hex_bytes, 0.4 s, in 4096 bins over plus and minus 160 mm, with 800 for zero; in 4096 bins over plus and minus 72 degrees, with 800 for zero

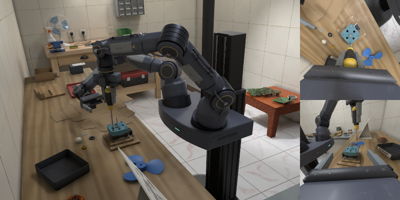R -278 509 1179, 65 7 -76, -76 0 -65, 110. L -196 411 1019, 0 100 0, 94 0 -35, 29. Base. Camera 640, -2 38 92, 100 5 0

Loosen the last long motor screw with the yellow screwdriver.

8008008008008008000007F77F18077FD7FE2C9FFF800800800
